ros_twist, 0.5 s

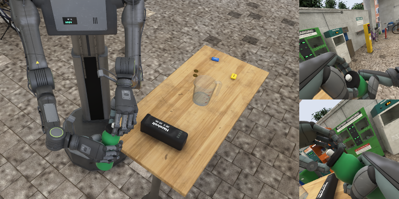R 724 149 153, -45 81 -38, 85 52 9, 17, tips 17 35 145, 24 73 146, 5 67 147, -15 75 144, -33 96 129. L 725 136 250, 29 -30 -91, -95 -20 -24, 53, tips 20 -20 148, 25 -91 149, 5 -90 149, -15 -83 145, -33 -86 130. Camera 1357 141 1042, -69 14 -71, 14 99 6

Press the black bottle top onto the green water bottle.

right_twist: {linear: {x: 0.000, y: 0.000, z: 0.000}, angular: {x: 0.00, y: 0.00, z: 0.00}}
right_gripper: {position: 0.002}
right_thumb: {thumb_x: 0.000, thumb_y: 0.000, thumb_z: 0.000}
right_index: {index_x: 0.000, index_y: 0.000, index_z: 0.000}
right_middle: {middle_x: 0.000, middle_y: 0.000, middle_z: 0.000}
right_ring: {ring_x: 0.000, ring_y: 0.000, ring_z: 0.000}
right_little: {little_x: 0.000, little_y: 0.000, little_z: 0.000}
left_twist: {linear: {x: -0.016, y: 0.015, z: 0.049}, angular: {x: 0.00, y: 0.00, z: 0.00}}
left_gripper: {position: 0.038}
left_thumb: {thumb_x: 0.000, thumb_y: 0.000, thumb_z: 0.000}
left_index: {index_x: 0.000, index_y: 0.000, index_z: 0.000}
left_middle: {middle_x: 0.000, middle_y: 0.000, middle_z: 0.000}
left_ring: {ring_x: 0.000, ring_y: 0.000, ring_z: 0.000}
left_little: {little_x: 0.000, little_y: 0.000, little_z: 0.000}
